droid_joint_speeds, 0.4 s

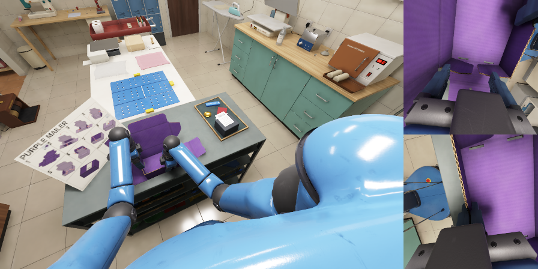R joints -20 14 88 14 -96 -68, 494 -5 35, 0 26 -96, 100 0 0, 7. L joints -10 27 78 3 -107 -78, 579 118 83, -4 -5 -100, -100 -2 4, 80. Torso joints 760. Base. Camera 95 -31 818, 55 -25 -80, -42 -91 0

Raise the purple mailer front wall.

[0.00, 0.00, -0.01, 0.00, 0.00, 0.00, 1.00, -0.03, -0.20, 0.25, -0.03, 0.07, 0.01, 0.15, 0.000, 0.000, 0.000, 0.000]
